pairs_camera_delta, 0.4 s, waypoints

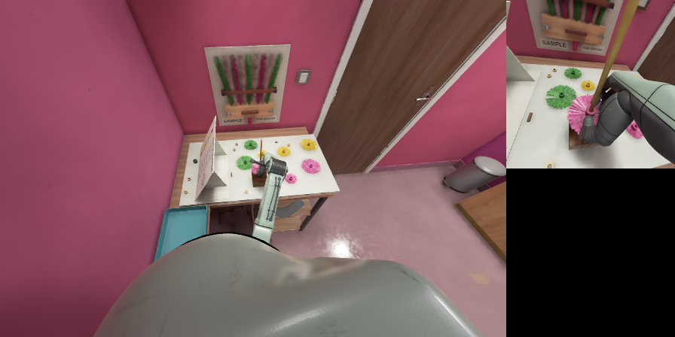R 39 -3 942, -36 44 82, 35 -75 56, 17, tips 23 31 129, 23 81 130, 8 53 87, -13 49 78. Base. Head -27 53. Camera 901, 0 -60 -80

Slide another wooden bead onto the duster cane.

position x=+32 y=+10 z=-37 rotation rx=-0.5 ry=-0.2 rz=-2.9 grip=+2 thumb thumb_x=-1 thumb_y=-1 thumb_z=+0 index index_x=-1 index_y=+1 index_z=+0 middle middle_x=+0 middle_y=+0 middle_z=+2 ring ring_x=+0 ring_y=+0 ring_z=+2
